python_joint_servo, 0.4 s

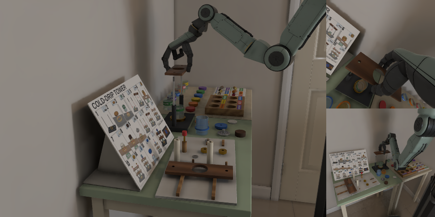R joints 52 21 103 10 -89 -14, 493 -437 263, 0 0 -100, 82 -57 0, 68, tips 19 12 149, 31 100 150, 8 100 150, -13 51 67. Torso joints 781. Base. Camera 1053 879 529, -33 -89 -30, -94 35 -1
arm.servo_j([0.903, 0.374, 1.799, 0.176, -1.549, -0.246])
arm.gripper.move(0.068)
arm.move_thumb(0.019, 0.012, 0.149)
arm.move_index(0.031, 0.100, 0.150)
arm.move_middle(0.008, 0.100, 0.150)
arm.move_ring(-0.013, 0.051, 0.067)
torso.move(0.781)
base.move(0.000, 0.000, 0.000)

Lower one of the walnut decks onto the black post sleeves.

arm.servo_j([0.892, 0.361, 1.791, 0.160, -1.522, -0.248])
arm.gripper.move(0.053)
arm.move_thumb(0.020, 0.035, 0.147)
arm.move_index(0.029, 0.088, 0.149)
arm.move_middle(0.007, 0.088, 0.148)
